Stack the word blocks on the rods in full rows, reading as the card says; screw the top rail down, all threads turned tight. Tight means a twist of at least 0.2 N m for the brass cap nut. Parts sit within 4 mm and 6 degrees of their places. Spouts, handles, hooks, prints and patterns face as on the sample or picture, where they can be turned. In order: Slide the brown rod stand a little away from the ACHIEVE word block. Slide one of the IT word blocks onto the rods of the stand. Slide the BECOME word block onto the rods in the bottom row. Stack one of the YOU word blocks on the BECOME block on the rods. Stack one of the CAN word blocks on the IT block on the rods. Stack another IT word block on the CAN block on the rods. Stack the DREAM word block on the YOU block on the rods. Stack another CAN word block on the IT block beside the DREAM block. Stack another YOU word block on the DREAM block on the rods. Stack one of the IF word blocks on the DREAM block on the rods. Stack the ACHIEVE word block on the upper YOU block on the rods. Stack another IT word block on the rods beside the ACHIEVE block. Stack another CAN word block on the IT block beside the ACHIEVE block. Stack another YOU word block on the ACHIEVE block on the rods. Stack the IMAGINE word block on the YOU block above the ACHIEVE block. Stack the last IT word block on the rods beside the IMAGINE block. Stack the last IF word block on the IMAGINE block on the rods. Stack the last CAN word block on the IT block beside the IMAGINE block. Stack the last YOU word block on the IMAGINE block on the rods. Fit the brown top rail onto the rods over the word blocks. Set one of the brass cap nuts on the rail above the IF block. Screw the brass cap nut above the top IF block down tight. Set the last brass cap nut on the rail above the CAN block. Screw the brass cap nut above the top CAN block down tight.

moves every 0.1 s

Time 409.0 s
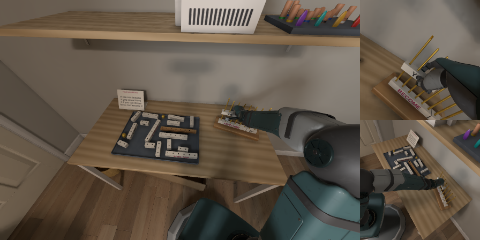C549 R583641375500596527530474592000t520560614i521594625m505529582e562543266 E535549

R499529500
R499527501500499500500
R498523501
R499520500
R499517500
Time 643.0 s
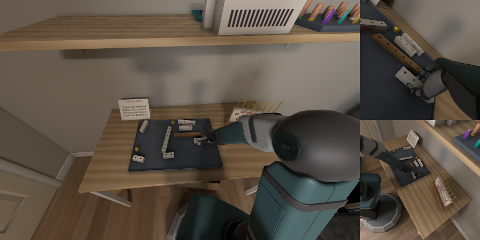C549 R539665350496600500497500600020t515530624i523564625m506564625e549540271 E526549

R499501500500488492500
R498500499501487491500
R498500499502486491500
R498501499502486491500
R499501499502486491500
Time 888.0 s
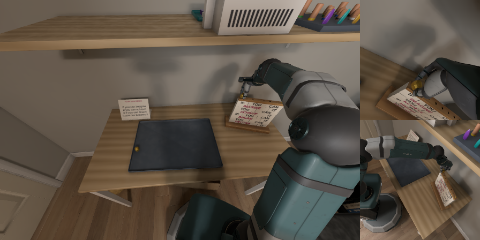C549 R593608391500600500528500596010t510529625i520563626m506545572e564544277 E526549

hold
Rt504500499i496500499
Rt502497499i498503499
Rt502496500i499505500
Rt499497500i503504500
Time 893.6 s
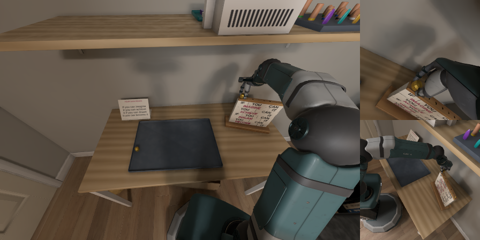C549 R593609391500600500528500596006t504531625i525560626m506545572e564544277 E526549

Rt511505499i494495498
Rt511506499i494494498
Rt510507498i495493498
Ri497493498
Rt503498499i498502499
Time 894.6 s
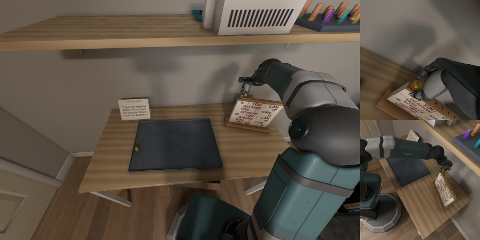C549 R593608390500600500528500596017t508525625i522567626m506545572e564544277 E526549

Rt489508500i509492500
Rt497508499i503492499
Rt505509499i497491498
Rt508509499i495491498
Rt507505500i495494499
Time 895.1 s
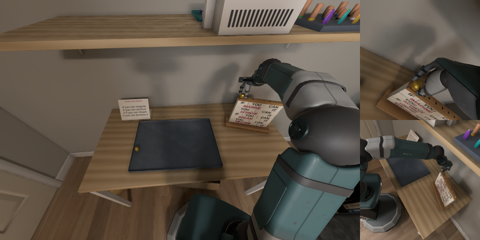C549 R593608390500600500528500596002t501535625i529558626m506545572e564544277 E526549

Rt507504500i496495498
Rt508503500i496496498
Rt509503500i495496498
Rt510504499i494496498
Rt511504499i493496498
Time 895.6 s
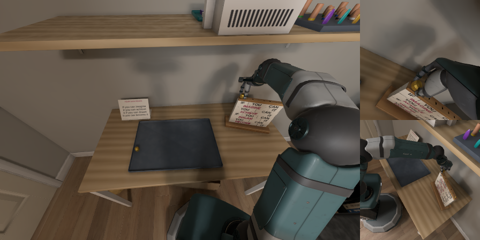C549 R593608391500600500528500596006t504532625i525560626m506545572e564544277 E526549

Rt511505498i493495498
Rt510507498
Rt509508498i497493498
Rt505499500i498501500
Rt503496500i499504500
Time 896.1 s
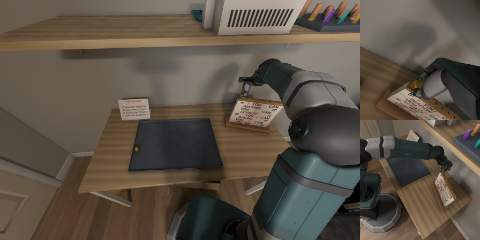C549 R593609391500600500528500596012t513528625i516564626m506545572e564544277 E526549

Rt501496500i500504500
Rt496498500i504502500
Rt490501500i510499500
Rt485505500i513495500
Rt487508500i512493500
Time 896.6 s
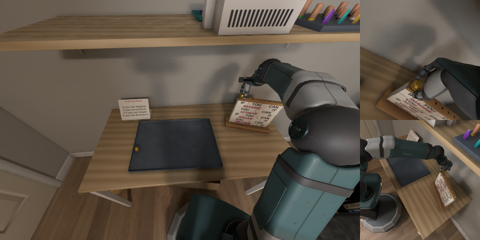C549 R593608390500600500528500596015t505525625i525566626m506545572e564544277 E526549

Rt494508499i505493499
Rt502509499i499492498
Rt507510499i495491498
Rt508506500i495493499
Rt507504500i496495499
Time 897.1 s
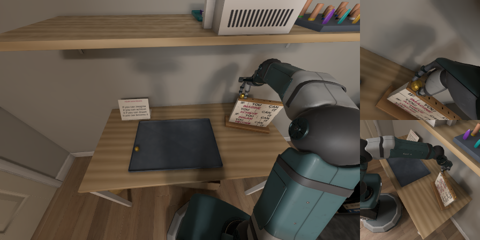C549 R593608390500600500528500596002t501535625i528558626m506545572e564544277 E526549

Rt508504500i496495498
Rt508503500i495496498
Rt509504499i494496498
Rt511504499i494496498
Rt511505498i494495498
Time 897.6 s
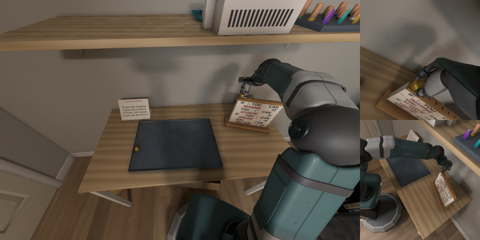C549 R593608391500600500528500596008t505531625i523562626m506545572e564544277 E526549

Rt511506498i494494498
Rt509507498
Rt505500500i496501500
Rt503498500i498503500
Rt502496500i499505500
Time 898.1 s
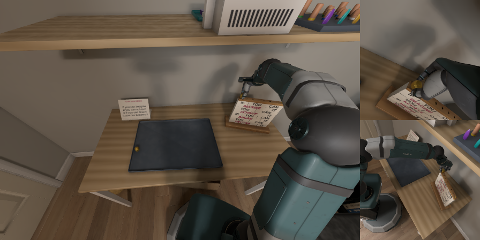C549 R593608391500600500528500596013t513527625i515565626m506545572e564544277 E526549

Rt499497500i503503500
Rt492499500i508501500
Rt487504500i513496500
Rt485507500i513493500
Rt491508499i508492499
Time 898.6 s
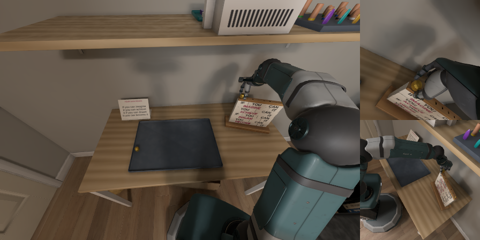C549 R593608390500600500528500596013t502527625i528565627m506545572e564544277 E526549

Rt499509500i501492499
Rt505509499i496491498
Rt508509499i495492498
Rt508505500i496495499
R500500500i496496499
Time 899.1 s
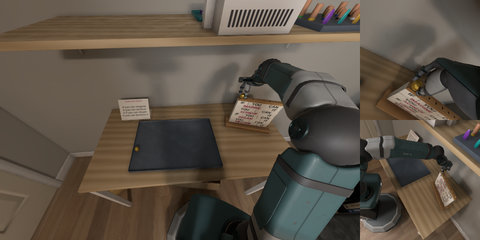C549 R593609390500600500528500596002t501535625i528557626m506545572e564544277 E526549

Rt508503500i495496498
Rt509504499i494496498
Rt510504499i494496498
Rt511505498i494495498
Rt511506498i495494498
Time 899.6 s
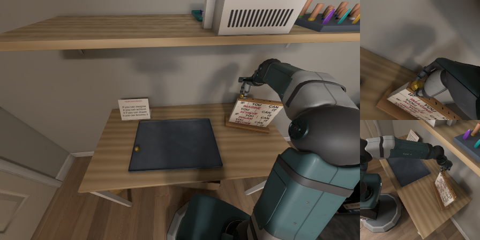C549 R593609391500600500528500596009t507530625i521562626m506545572e564544277 E526549

Rt510507498i495494498
hold
Rt504499500i498502500
Rt502496500i499505500
Rt500496500i500504500
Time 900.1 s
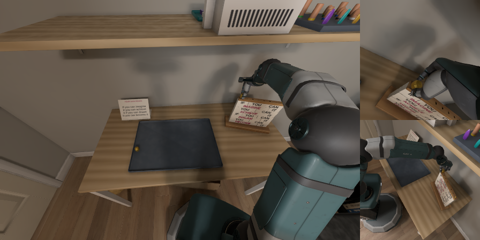C549 R593609391500600500528500596014t514527625i515566626m506545572e564544277 E526549

Rt495498500i505502500
Rt489502500i511498500
Rt485506500i514494500
Rt489508500i511493500
Rt496508499i504493499
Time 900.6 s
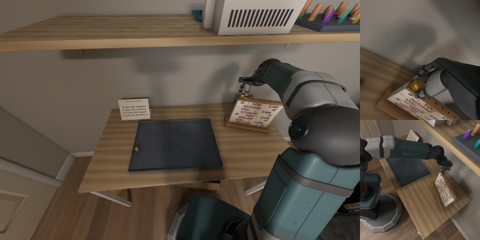C549 R593609390500600500528500596010t500529625i530563627m506545572e564544277 E526549

Rt504509499i498492498
Rt507509499i495491498
Rt507505500
R500500500t507504500i496495499
Rt508504500i495496498
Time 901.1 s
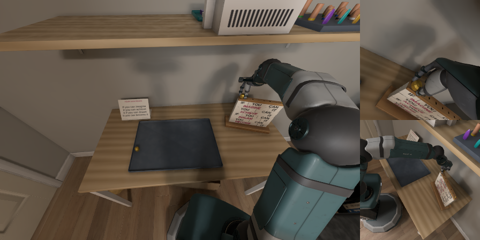C549 R593609390500600500528500596002t501534625i528558626m506545572e564544277 E526549

Rt509503499i495496498
Rt510504499i494496498
Rt510504499i493496498
Rt510505499i493495498
Rt510507498i495494498
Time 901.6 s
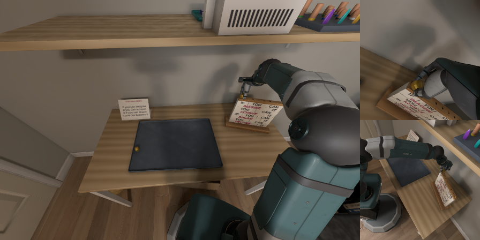C549 R593609391500600500528500596010t509529625i520563626m506545572e564544277 E526549

Ri496493498
Rt504499500i497501500
Rt502497500i498503500
Rt501495500i500504500
Rt498497500i504503500
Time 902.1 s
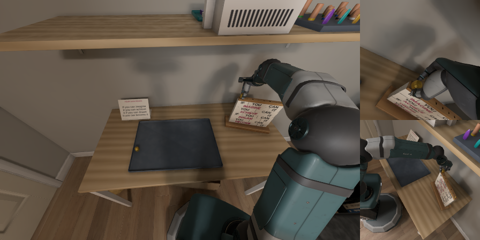C549 R593609390500600500528500596014t514526625i515566626m506545572e564544277 E526549

Rt491500500i509500500
Rt486505500i513496500
Rt486508500i513493500
Rt493508499i507493499
Rt501509500i500492499
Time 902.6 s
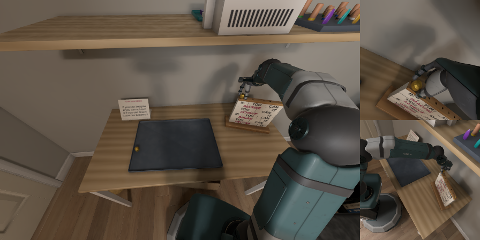C549 R593609390500600500528500596008t499530625i531562626m506545572e564544277 E526549

Rt506509499i495491498
Rt507508499i495492498
Rt507505500i496495499
Rt508504500i496495498
Rt509503500i495496498
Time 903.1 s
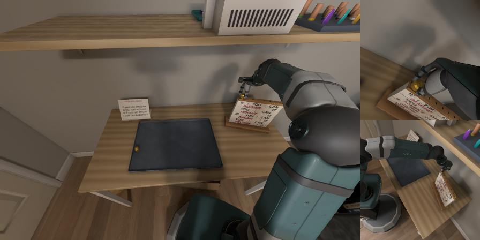C549 R593609390500600500528500596003t501534625i528558626m506545572e564544277 E526549

Rt510504499i494496498
Rt510504499i493496498
Rt510505498i493495498
Rt510506498i494494498
Rt509507498i496493498
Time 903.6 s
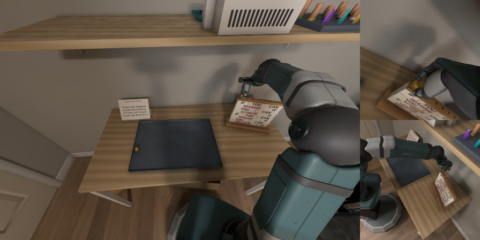C549 R593609390500600500528500596011t510529625i518563626m506545572e564544277 E526549

hold
Rt503498500i499502500
Rt501495500i499505500
Rt499496500i501504500
Rt493498500i506502500
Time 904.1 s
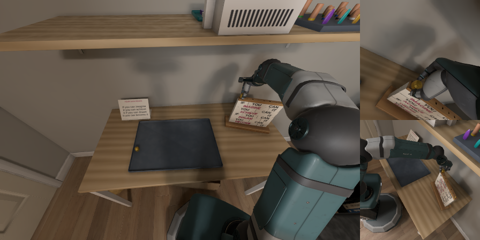C549 R593609390500600500528500596017t514525625i515567626m506545572e564544277 E526549

Rt487503500i512497500
Rt486507500i514494500
Rt490508499i510492499
Rt498509499i503492499
Rt504509499i497492498
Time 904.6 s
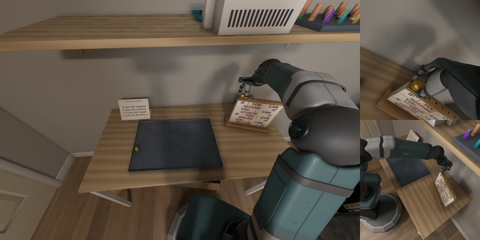C549 R593609390500600500528500596006t499532625i531560626m506545572e564544277 E526549

Rt507509500i494491499
Rt507505500i495494499
Rt507504500i496495498
Rt508504500i496496498
Rt509504499i495496498
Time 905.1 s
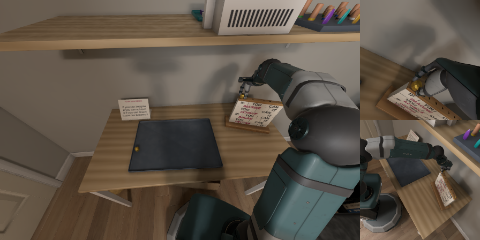C549 R593609390500600500528500596004t502533625i527559626m506545572e564544277 E526549

Rt510504499i494496498
Rt511505499i493496498
Rt510506499i493495498
Rt509507498i494494498
Rt508507498
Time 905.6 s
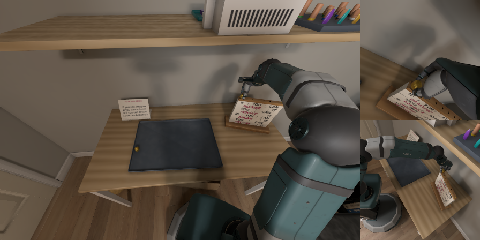C549 R593609390500600500528500596010t510529625i518564626m506545572e564544277 E526549

Rt504499499i498501499
Rt502496500i499504500
Rt500496500i500504500
Rt496497500i504503500
Rt490501500i510499500
